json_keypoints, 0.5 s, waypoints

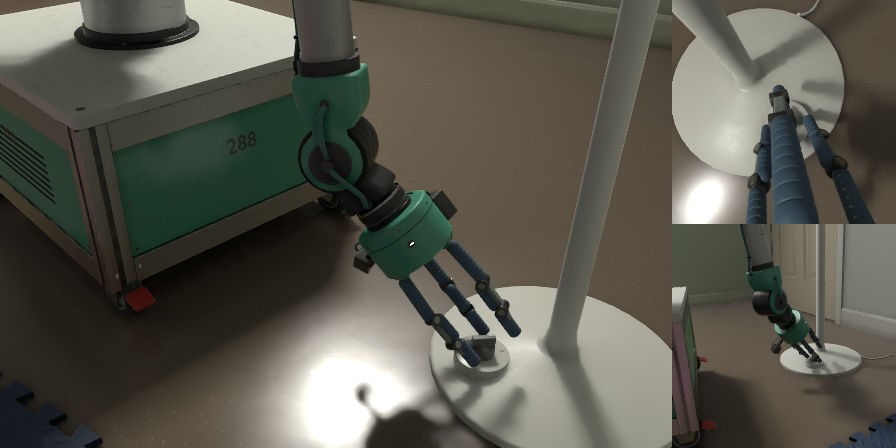R 681 54 66, 61 28 -74, 70 -63 33, 55. Camera 1004 -520 620, -61 59 -53, 69 72 0
{"arm": {"points": [608.1, 20.5, 155.2, 655.0, 77.8, 53.7, 707.2, 30.7, 78.6]}}

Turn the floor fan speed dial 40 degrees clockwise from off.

{"arm": {"points": [609.1, 20.9, 155.6, 668.9, 66.4, 60.1, 695.4, 42.5, 72.8]}}
